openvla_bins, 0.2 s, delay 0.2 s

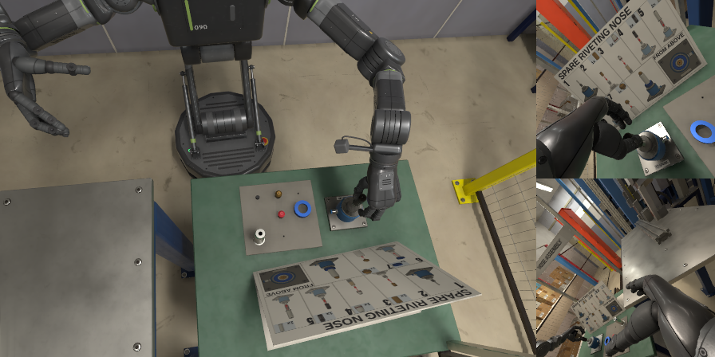R -355 -146 590, 93 29 22, -24 94 -24, 96, tips 15 -12 123, 21 106 124, 4 106 125, -13 107 122, -28 104 102. L 236 61 813, -8 35 94, -16 -93 33, 23, tips 26 -28 124, 24 -66 125, 6 -66 125, -10 -40 66, -22 -40 59. Base. Camera 911, 7 -35 -93

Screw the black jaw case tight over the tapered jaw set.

131 127 128 128 128 128 255 128 128 128 128 128 128 128 128 128 128 128 128 128 128 128 119 120 131 127 126 126 62 123 126 127 128 128 128 128 128 128 128 128 128 128 128 128 128 128 129
